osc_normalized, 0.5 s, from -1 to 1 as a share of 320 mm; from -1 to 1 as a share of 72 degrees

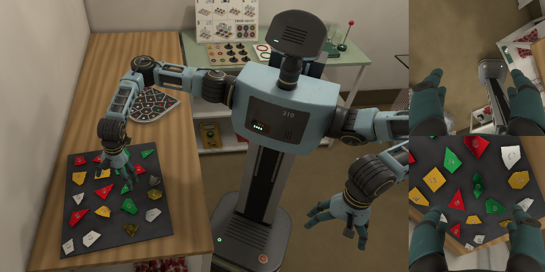R 414 -452 119, 8 -3 -100, -3 100 -4, 112, tips 19 -66 131, 19 66 131, -19 66 131, -19 -66 131. L 405 245 285, 0 0 -100, 0 -100 0, 112, tips 19 66 131, 19 -66 131, -19 -66 131, -19 66 131. Base. Camera 919 79 995, -66 -27 -70, -41 91 4

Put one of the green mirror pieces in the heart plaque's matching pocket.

[-0.034, -0.001, -0.023, 0.016, -0.001, 0.003, -1.00, 0.000, 0.000, 0.000, 0.000, 0.000, 0.000, 0.000, 0.000, 0.000, 0.000, 0.000, 0.000, 0.001, 0.000, 0.000, 0.000, 0.000, 0.000, -1.00, 0.000, 0.000, 0.000, 0.000, 0.000, 0.000, 0.000, 0.000, 0.000, 0.000, 0.000, 0.000, 0.000, 0.000, 0.000]
